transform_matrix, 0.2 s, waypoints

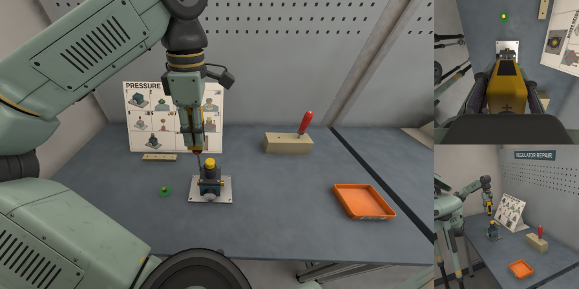R 525 -67 263, 1 0 -100, 94 -35 1, 41. Base. Camera 235 -26 484, 70 -24 -67, -32 -95 0
matrix: 0.348 0.938 0.007 0.525 0.938 -0.348 -0.004 -0.067 -0.001 0.008 -1.000 0.263; gripper: 0.041
base: 0.000 0.000 0.000

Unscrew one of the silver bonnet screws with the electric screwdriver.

matrix: 0.356 0.934 0.006 0.507 0.934 -0.356 0.003 -0.065 0.005 0.004 -1.000 0.259; gripper: 0.032
